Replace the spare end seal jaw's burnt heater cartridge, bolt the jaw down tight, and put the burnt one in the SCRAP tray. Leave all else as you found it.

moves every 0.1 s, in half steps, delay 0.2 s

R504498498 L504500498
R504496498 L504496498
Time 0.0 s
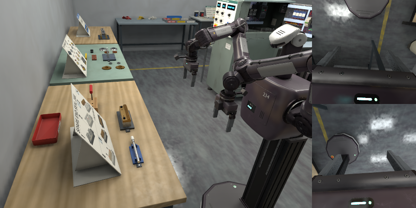C530 R548627544500600500474500597110e617552576 L577641456500600500526500403110e621540397

R502488499e497490499 L502490499e498490501
R502478499e497480499 L502480499e496480502
R504470498e496470500 L504472498e496470502
R504464498e496462500 L504464498e496464502
R502456499e497458499 L502456499e500460500
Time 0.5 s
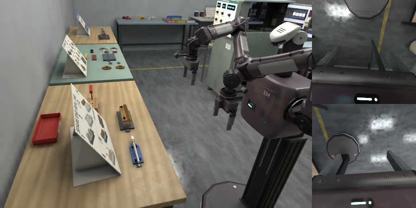C530 R548623544500600500474500597110e617548576 L577636457500600500526500403110e621536397

R502448499e500456496 L502448499e504458500
R504450498e500456496 L504450498e504458500
R504456498e499458498 L504458498e498460501
R504460498e497460499 L504460498e496462502
R502460499e497460499 L502460499e498462501
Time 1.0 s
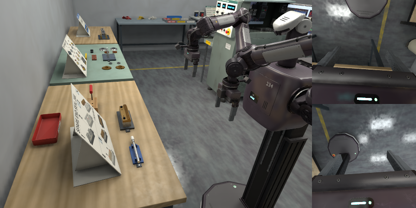C530 R548610544500600500474500597110e618536576 L578624456500600500526500403110e622525397

R502460499e496462500 L502462499e498462501
R504460498e497460499 L504460498e498462501
R504460498e497460499 L504460498e498460501
R504460498e496460500 L504462498e496460502
R504460498e496460500 L504460498e496460502
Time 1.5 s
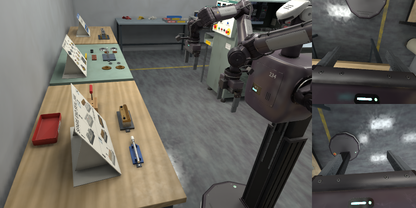C530 R548599544500600500474500597110e618525576 L577612457500600500526500403110e622514396

R504456498e497458499 L502458499e498460501
R504458498e497460499 L502460499e499460503
R503462496e496460500 L504462498e496462502
R504460498e496460500 L503460496e498462501
R504458498e497460499 L503458496e498460501
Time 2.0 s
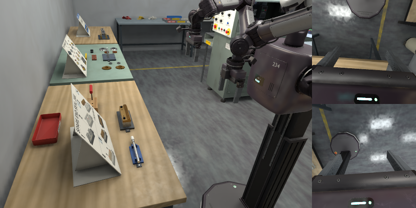C530 R548588544500600500474500597110e618514576 L577602457500600500526500403110e622503397

R504458498e497458499 L504458498e498460501
R504460498e496458500 L504460500e496460502
R502458499e496460500 L502460499e497460504
R502458499e496460500 L502460499e497460504
R504458498e497458499 L504460498e498460501
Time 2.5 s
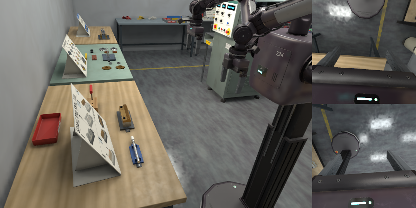C530 R548577544500600500474500597110e617503576 L577590456500600500526500403110e622491397

R504458498e497458499 L504460498e498460501
R504460498e497460499 L504460498e496462502
R504466498e495462503 L504466498e495462503
R504474498e493468504 L504474498e490466503
R504484498e495478503 L504484498e493478504
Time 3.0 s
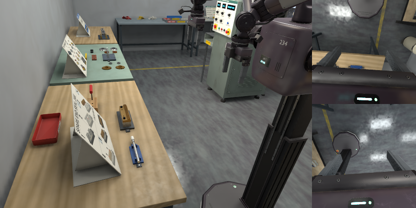C530 R548566544500600500474500597110e617492576 L577580457500600500526500403110e622480397

R502492499
hold
hold
R505496497
hold
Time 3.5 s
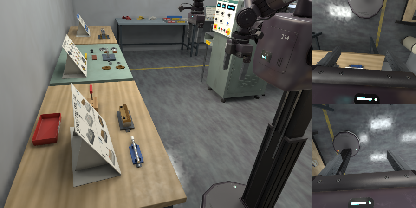C530 R548564544500600500474500597110e617490576 L577578457500600500526500403110e621477397

L503498496500498500460
L505506488500482500460
L509516478500462500460
L514526462500442500500
L518532451501424502465
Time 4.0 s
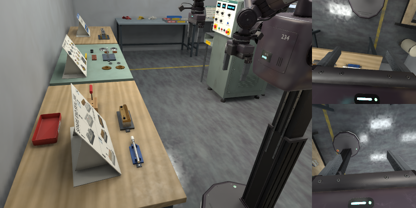C530 R548564544500600500474500597110e617490576 L578580454501600500540499408099e620478394

L521536447501414502500
L521538447500412500500e496522460
L521538447498412501500
L521538449498412501500
L521538449500412500500
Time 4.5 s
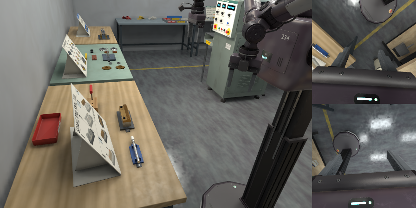C530 R548564544500600500474500597110e617490576 L582590440500600500594500465064e619485382

L521538447500412500500e504528458
L520538445500412500500e499542449
L520538445500412500500e498552443
L521538447500412500500e502560441
L521538449498412501500e505572439
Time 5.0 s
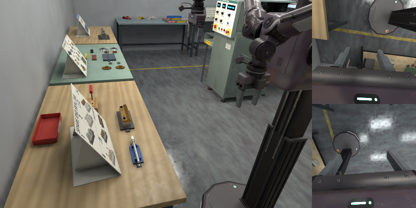C530 R548564544500600500474500597110e617490577 L587601426501600500588499547064e619496367

L521536452498416501500e505600430
L517534453500422500500e511626428
L518536451500420500500e524622441
L519538448498416501500e540596455
L521538449498414501500e553566467
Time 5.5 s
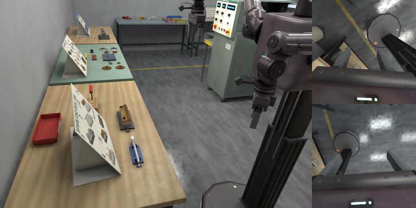C530 R548564544500600500474500597110e617490577 L592612412501600501527499596064e624524349

L521538449498412501500
L520538450500412500500
L520538450500412500500
L519538448500412500500
L519538448500414500500
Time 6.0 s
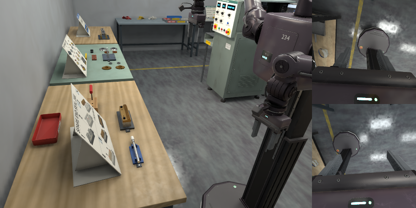C530 R549564544500600500474500597110e617490577 L597623398500600501445500584064e641538342

L518538451498414501500
L518538451498412501500
L520538450500414500500
L519536453500416500500
L514528462500432500500
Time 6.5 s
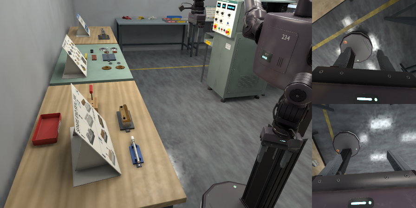C530 R548564544500600500474500597110e617490576 L601634383500600501401500514064e658545342

L511520472500452500500
L506512486500472500500
hold
L503498501
hold
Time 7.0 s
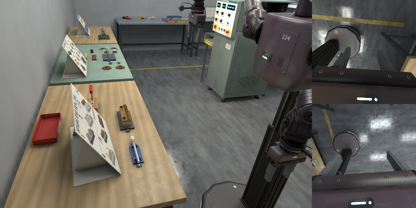C530 R548564543500600500474500597110e617490576 L604639376500600501403500474064e664546343

hold
hold
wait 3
L504498503
hold
hold
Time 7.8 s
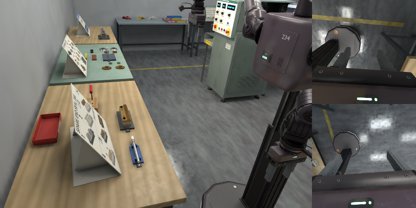C530 R548564544500600500474500597110e617490576 L604639377500600501403500475064e664546343

hold
R501500502
R500500504498500501500
R497502508495500503500
R493506513490500503500
R490510516486500503500 L501498502
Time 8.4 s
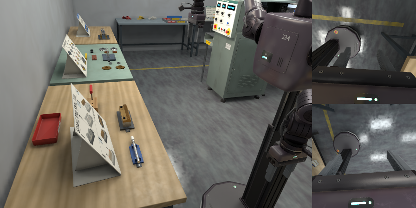C530 R548564544499600498474501597110e618491578 L604639377500600501403500474064e665546343

R487514520484498504500
R483520520483498506500e498544537
R480526519479498506500e496554542
R480534519476496505500e496558540
R479542515477494507500e490564538
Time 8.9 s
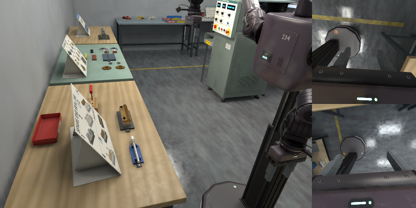C530 R543569549495598482472517595110e618501587 L604639377500600501403500474064e664546343

R477552507477490507500e485572537
R475560499477488507500e476578532
R472568489477486507500e471580528
R471574474479484506500e459584521
R473580460480480505500e451586513
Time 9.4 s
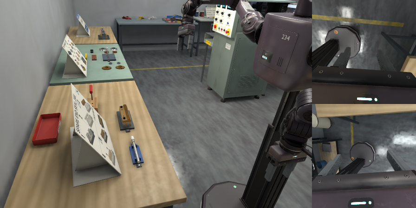C530 R536585550493591459462536585110e614521596 L604639377500600501403500475064e664546343

R474582448483474506500e441582503
R476582434486470507500e433578495
R479582423490468507500
R482580415493464508500
R486576413498462510500e419554467
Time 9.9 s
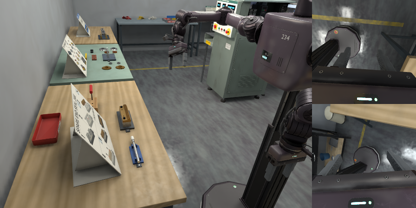C530 R527608534501583444440545566110e598543597 L604639377500600501403500474064e664546343

R488570414504460512500e419532458
R490562418507456514500e417520450
R493560428512456514500e420514444
R491552437514456515500e422502438
R488544450518456518500e428494436
